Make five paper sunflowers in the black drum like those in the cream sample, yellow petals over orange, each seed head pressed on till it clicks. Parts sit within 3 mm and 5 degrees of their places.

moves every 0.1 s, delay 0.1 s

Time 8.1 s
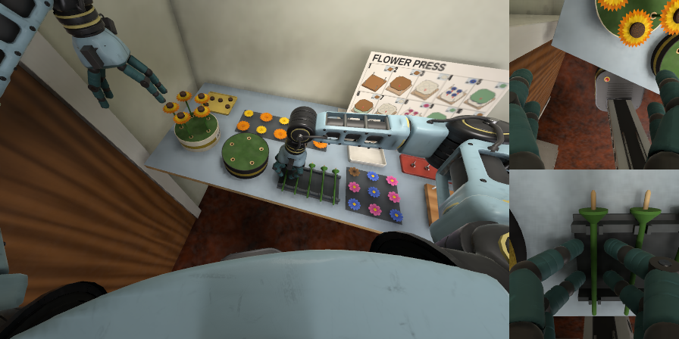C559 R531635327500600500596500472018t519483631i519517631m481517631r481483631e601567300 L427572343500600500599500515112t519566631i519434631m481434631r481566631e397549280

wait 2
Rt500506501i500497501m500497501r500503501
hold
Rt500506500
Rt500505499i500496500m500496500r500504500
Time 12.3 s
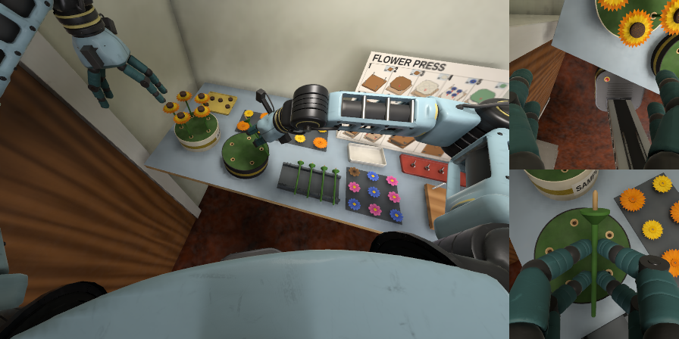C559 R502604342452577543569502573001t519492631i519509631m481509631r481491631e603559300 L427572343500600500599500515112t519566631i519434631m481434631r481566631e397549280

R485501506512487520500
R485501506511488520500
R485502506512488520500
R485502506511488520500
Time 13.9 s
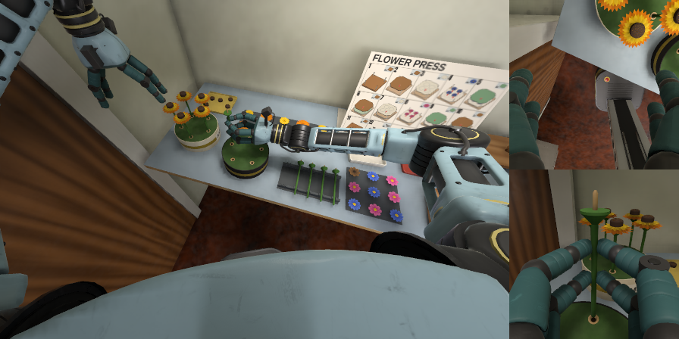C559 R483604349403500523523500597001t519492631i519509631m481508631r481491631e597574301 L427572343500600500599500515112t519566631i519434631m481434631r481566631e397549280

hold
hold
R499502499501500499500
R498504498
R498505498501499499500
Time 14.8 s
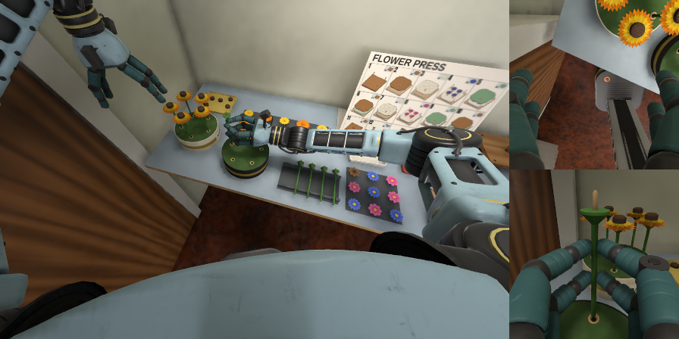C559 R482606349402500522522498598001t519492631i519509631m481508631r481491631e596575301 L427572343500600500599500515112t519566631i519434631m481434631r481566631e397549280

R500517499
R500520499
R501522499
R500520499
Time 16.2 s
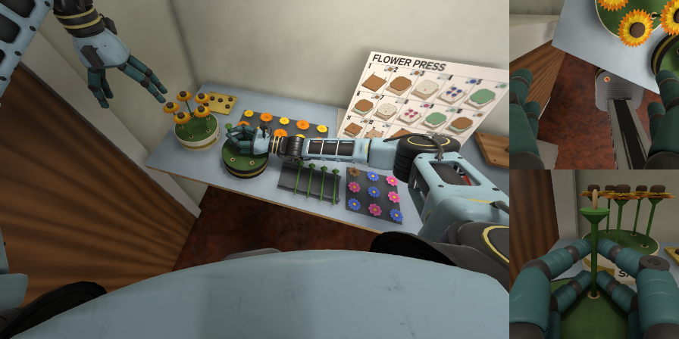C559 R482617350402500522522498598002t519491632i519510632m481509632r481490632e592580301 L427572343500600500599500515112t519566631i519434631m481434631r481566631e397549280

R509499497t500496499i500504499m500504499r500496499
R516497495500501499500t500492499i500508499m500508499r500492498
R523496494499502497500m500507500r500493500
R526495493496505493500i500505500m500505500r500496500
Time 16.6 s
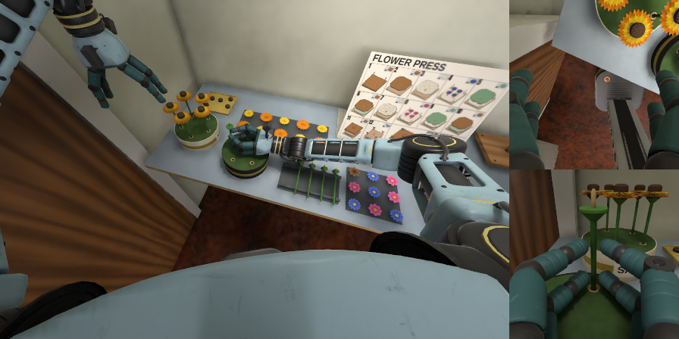C559 R485617349403501522522498597012t518486631i519514631m481514631r481486631e594580300 L427572343500600500599500515112t519566631i519434631m481434631r481566631e397549280

R525495494493508489500i500502500
R523495494490511486500
R521495494489512484500
R520495494488513482500
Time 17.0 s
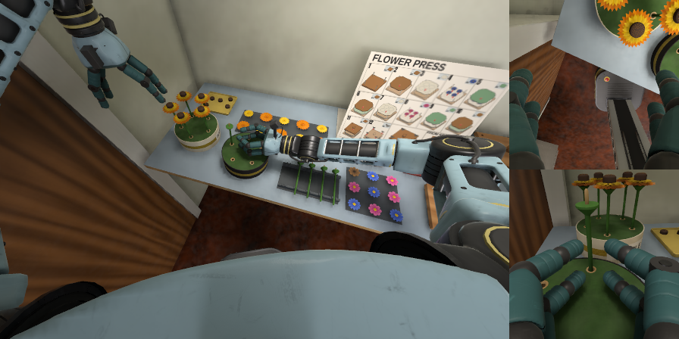C559 R493616348406514531531502595019t518483631i519517631m481517631r481483631e603575296 L427572343500600500599500515112t519566631i519434631m481434631r481566631e397549280

R519495494488513481500
R519495494488514481500
R519495494488514481500e511498488
R520495494488514481500
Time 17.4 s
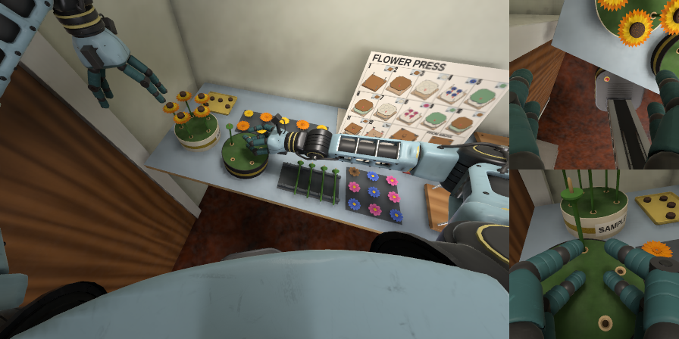C559 R499615346416537541546507588019t518483631i519517631m481517631r481483631e610574290 L427572343500600500599500515112t519566631i519434631m481434631r481566631e397549280

R520495495488514481500
R519495496488515481500
R519496496488515481500
R518495496488515481500
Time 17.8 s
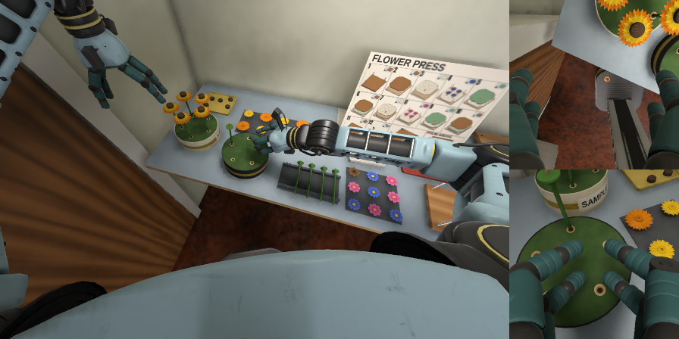C559 R506614345433558546561507579019t518483631i519517631m481517631r481483631e612572288 L427572343500600500599500515112t519566631i519434631m481434631r481566631e397549280

R518496496487514481500
R518496495487515482500
R518496495487515483500
R519498492487517486500
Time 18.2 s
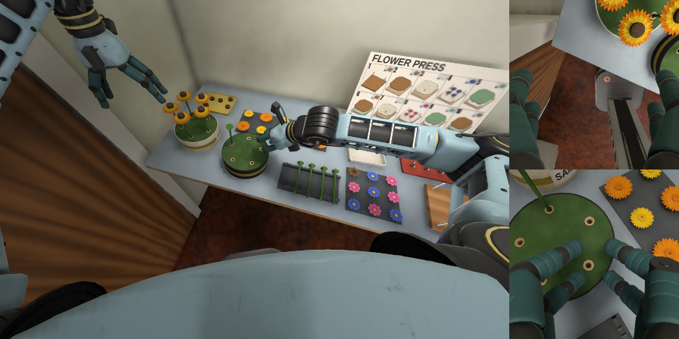C559 R512614344454576546574503567019t518483631i519517631m481517631r481483631e610570292 L427572343500600500599500515112t519566631i519434631m481434631r481566631e397549280

R519501488488519490500
R520504485488522493500
R521505483488523496500
R521505482488524497500
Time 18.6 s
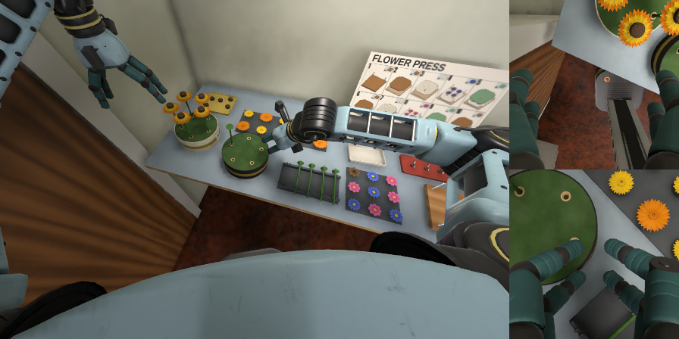C559 R519614341473586543587503550019t518483631i519517631m481517631r481483631e608568294 L427572343500600500599500515112t519566631i519434631m481434631r481566631e397549280

R521506482488524497500
R520506482489524497500
R520506482488524498500
R520506482488524498500
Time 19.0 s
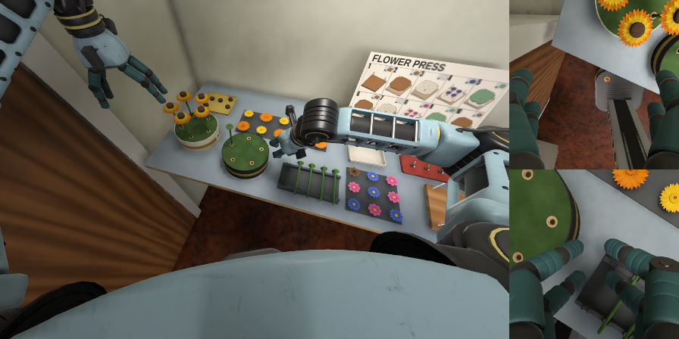C559 R526616335486592537597505525019t518483631i519517631m481517631r481483631e608568294 L427572343500600500599500515112t519566631i519434631m481434631r481566631e397549280

R521506482488524498500
R521506482488524497500
R521506482489524497500
R521506482489524498500
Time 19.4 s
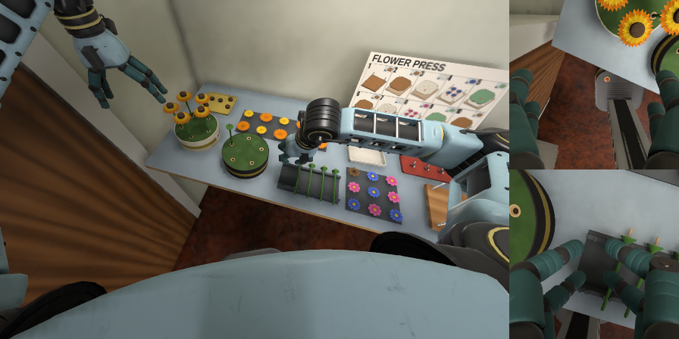C559 R533618330496596528600504498019t518483631i519517631m481517631r481483631e609568293 L427572343500600500599500515112t519566631i519434631m481434631r481566631e397549280

R519506483489522498500e504497497
R516505486491518498500
R512503490493513498500
R507501494496508499500
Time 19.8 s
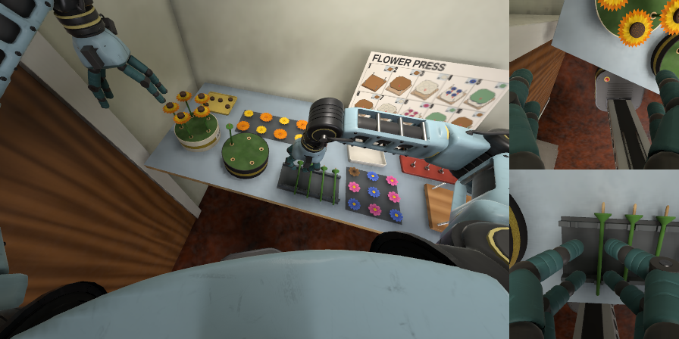C559 R539620325504598517597501475019t518483631i519517631m481517631r481483631e610568292 L427572343500600500599500515112t519566631i519434631m481434631r481566631e397549280

hold
R501500498
hold
hold
R500509499496500501500
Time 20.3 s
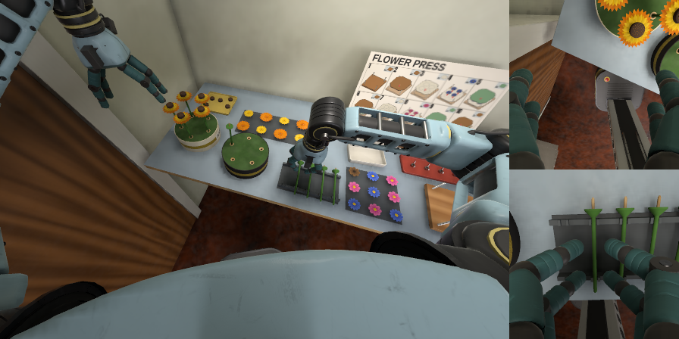C559 R541620324505599514595500470019t518483631i519517631m481517631r481483631e611567291 L427572343500600500599500515112t519566631i519434631m481434631r481566631e397549280

R501519500492499503500
R501528500489499504500
R501531500489499504500
R501529499492500503500
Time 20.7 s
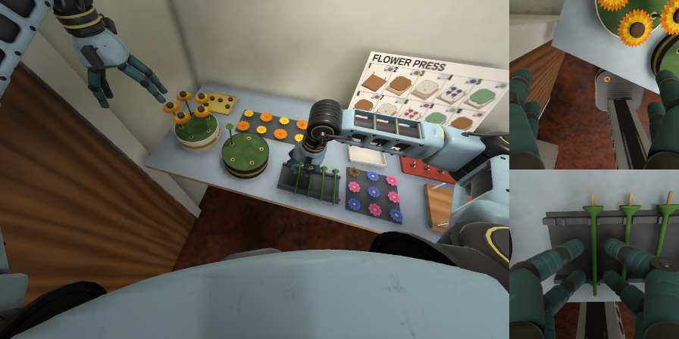C559 R541626324502600506596499471019t518483631i519517631m481517631r481483631e610569291 L427572343500600500599500515112t519566631i519434631m481434631r481566631e397549280

R501525499495500502500
R500519499
R500513499
R500507499
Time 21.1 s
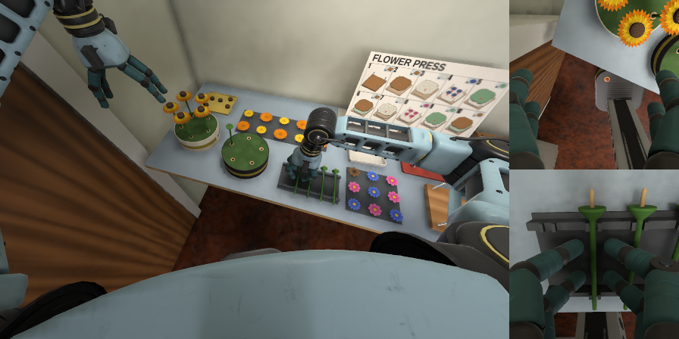C559 R541634323500600499596500471019t518483631i519517631m481517631r481483631e610572291 L427572343500600500599500515112t519566631i519434631m481434631r481566631e397549280

hold
hold
R500500499
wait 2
Rt500504502i500497501m500497501r500503501
hold
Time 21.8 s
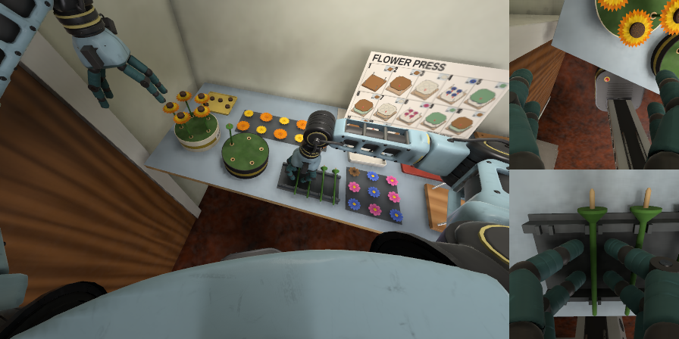C559 R541636324500600500596500471019t518483631i519517631m481517631r481483631e610572291 L427572343500600500599500515112t519566631i519434631m481434631r481566631e397549280

Rt500505501
Rt500507499i500496500m500496500r500505500
Ri500495500m500495500r500505499
Rr500506499
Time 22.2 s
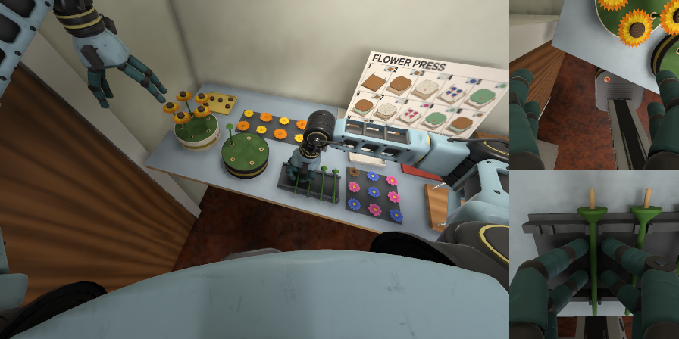C559 R541636324500600500596500471010t518488632i519514632m481514632r481486632e610572291 L427572343500600500599500515112t519566631i519434631m481434631r481566631e397549280

Ri500495499m500495499
Rt501502499
Rt501503499i500496499m500496499
Ri500494498m500494498r500503499
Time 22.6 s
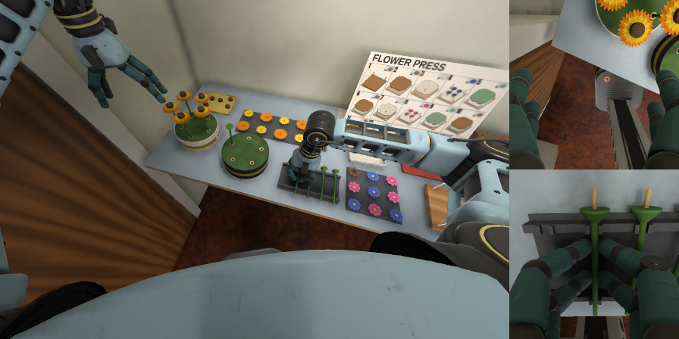C559 R541636324500600500596500471003t518491631i519510632m481510632r481491632e610572291 L427572343500600500599500515112t519566631i519434631m481434631r481566631e397549280

Rt501504499i500493498m500493498r500504498
Ri500493497m500493497
Rt500505498i500493497m500493497
Rt499505498r500505498
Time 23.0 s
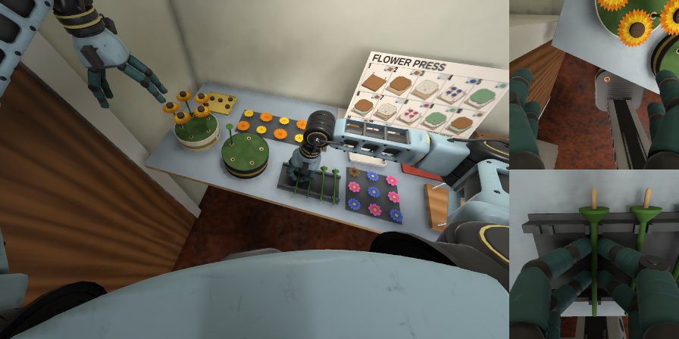C559 R541636324500600500596500471001t519492631i519509632m481509632r481491631e610572291 L427572343500600500599500515112t519566631i519434631m481434631r481566631e397549280

hold
R500496499
R500492499
R498485500501498500500
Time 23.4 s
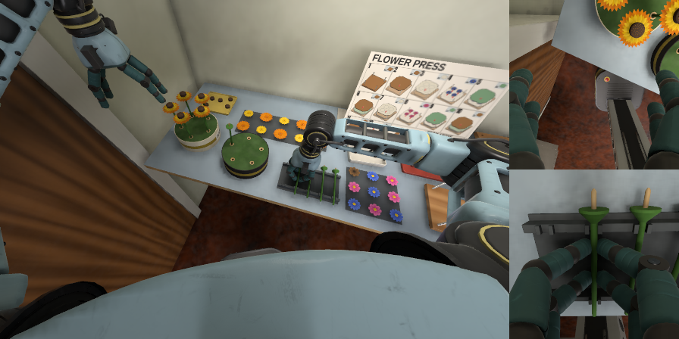C559 R541635323500600500596500471001t519492631i519509631m481508631r481491631e610572291 L427572343500600500599500515112t519566631i519434631m481434631r481566631e397549280

R495478502502496500500
R488472506504491500500
R481469511506487500500
R475467515508482500500
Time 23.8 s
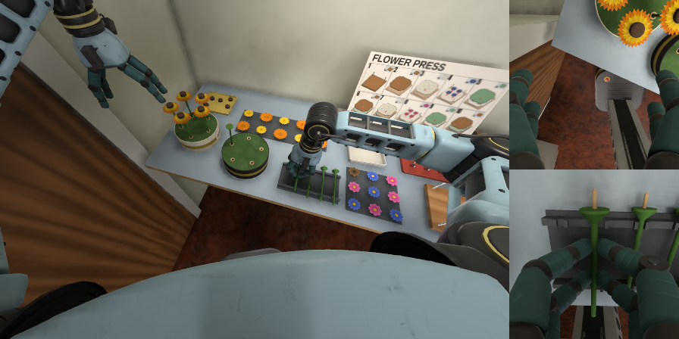C559 R539628325500600502597501477001t519492631i519509631m481508631r481491631e609571292 L427572343500600500599500515112t519566631i519434631m481434631r481566631e397549280

R471466517510479500500
R469465518511477500500
R468465518511477500500
R468465518511477500500
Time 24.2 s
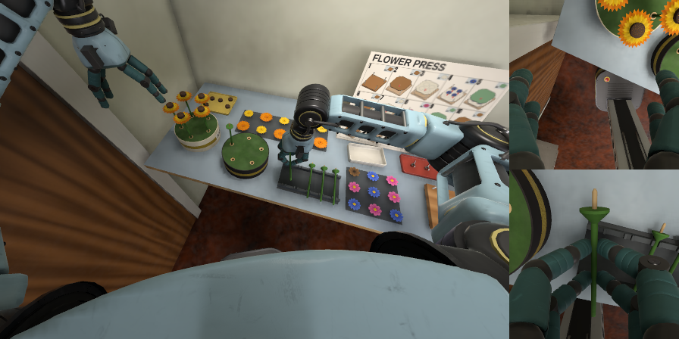C559 R530618331498599513600502500001t519492631i519509631m481508631r481491631e604569298 L427572343500600500599500515112t519566631i519434631m481434631r481566631e397549280

R468466517511477501500
R470470515512478503500
R473475511513479505500
R477483506514481509500
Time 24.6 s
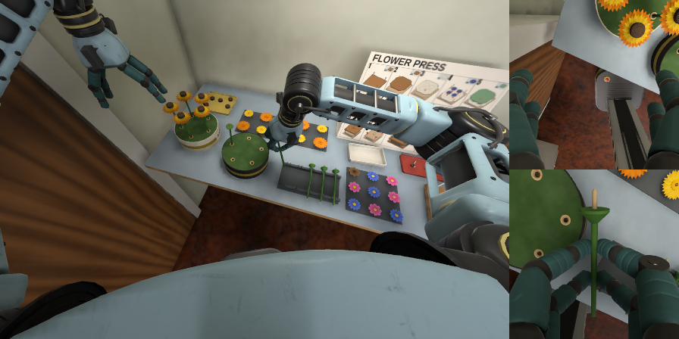C559 R520607336492597523597502525001t519492631i519509631m481508631r481491631e597566303 L427572343500600500599500515112t519566631i519434631m481434631r481566631e397549280

R481491501514483512500
R483496498514484515500
R484499496514485516500
R484500495514485517500
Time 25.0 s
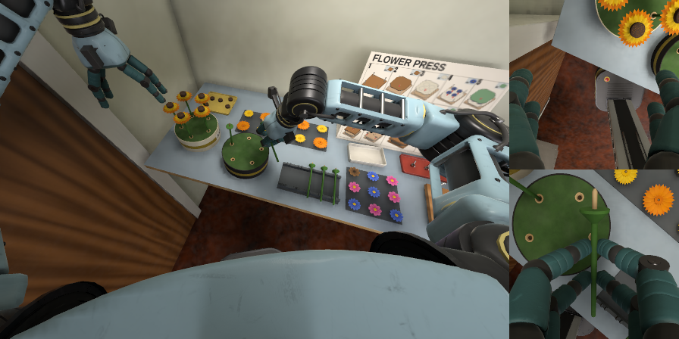C559 R513604338475590535590508543001t519492631i519509631m481508631r481491631e599566302 L427572343500600500599500515112t519566631i519434631m481434631r481566631e397549280

R484500495514485517500
R484501495513485517500
R484501495513485517500
R485501495514485517500
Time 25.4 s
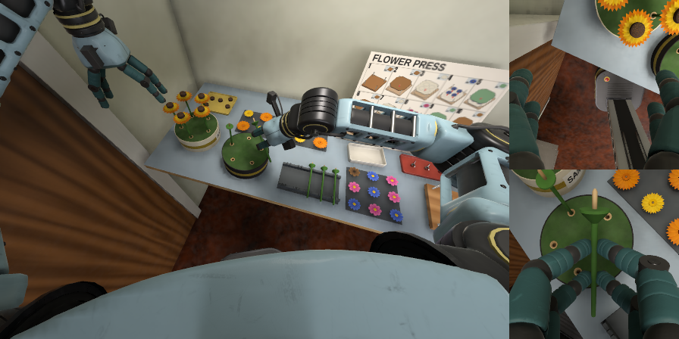C559 R507604337454578541579516559001t519492631i519509631m481508631r481491631e605569296 L427572343500600500599500515112t519566631i519434631m481434631r481566631e397549280

R485501495514485517500
R484501495514485517500
R484501495514485517500
R484501496514485517500
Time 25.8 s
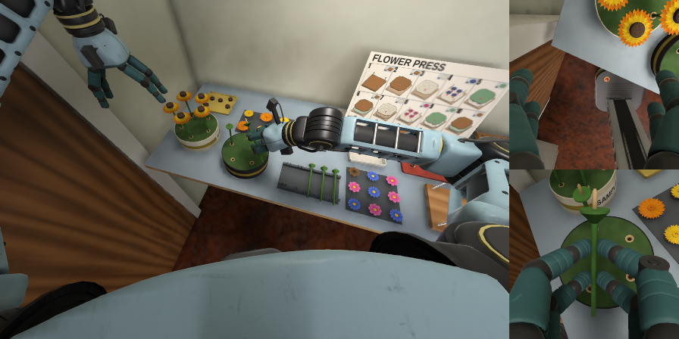C559 R501604336434562543565519574001t519492631i519509631m481508631r481491631e610572290 L427572343500600500599500515112t519566631i519434631m481434631r481566631e397549280

R484501496514485517500
R484502496514485517500
R484502496514485517500
R484502496513485517500
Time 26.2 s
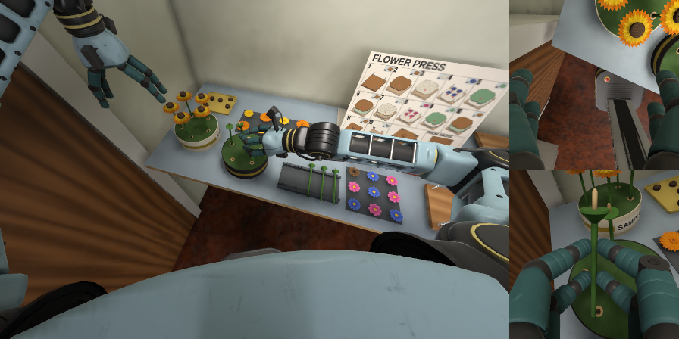C559 R495604335418542538548517586001t519492631i519509631m481508631r481491631e612574287 L427572343500600500599500515112t519566631i519434631m481434631r481566631e397549280

R484501497513485517500
R484501498514486517500
R484501498514486516500e485491521
R484501498514486516500e481495522
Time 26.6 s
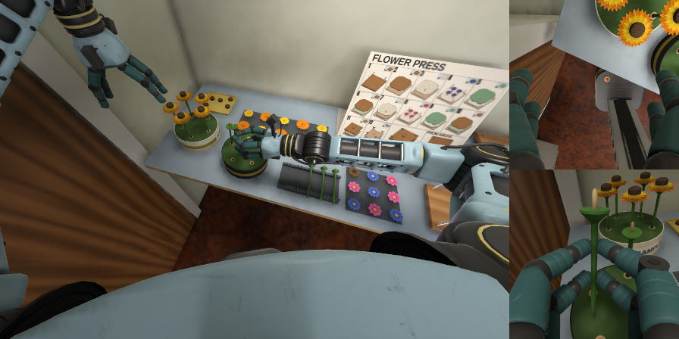C559 R489604334406521528531511595001t519492631i519509631m481508631r481491631e610574289 L427572343500600500599500515112t519566631i519434631m481434631r481566631e397549280

R484501496513486515500e479499521
R487501496510488512500e481502517
R491501496507492509500e486503512
R495500497504495505500e491503507
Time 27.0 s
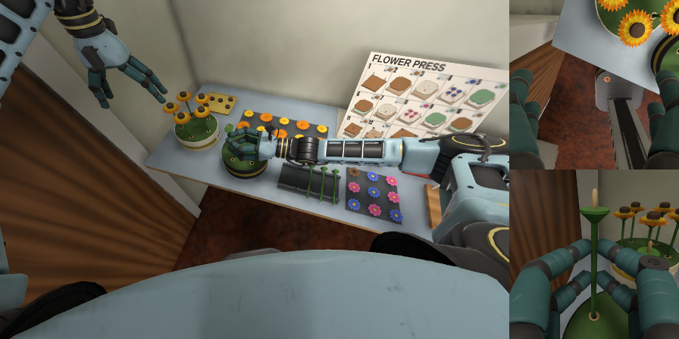C559 R485604333401503516516502599001t519492631i519509631m481508631r481491631e605573295 L427572343500600500599500515112t519566631i519434631m481434631r481566631e397549280

hold
hold
hold
hold
